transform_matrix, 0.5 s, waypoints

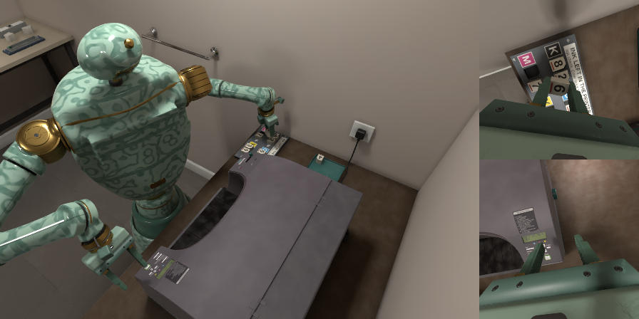R 460 -195 270, 49 19 -85, 36 -93 0, 60. L 95 576 86, 4 17 -98, 98 -18 1, 33. Base. Camera 877 -134 1041, -56 38 -74, 58 81 -2
right matrix: 0.792 0.360 0.493 0.460 0.305 -0.933 0.192 -0.195 0.529 -0.002 -0.849 0.270; gripper: 0.060
left matrix: 0.177 0.983 0.043 0.095 0.969 -0.182 0.170 0.576 0.175 0.011 -0.985 0.086; gripper: 0.033
base: 0.000 0.000 0.000

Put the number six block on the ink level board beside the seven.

left matrix: -0.341 0.939 -0.055 0.036 0.924 0.345 0.165 0.585 0.174 0.006 -0.985 0.061; gripper: 0.000
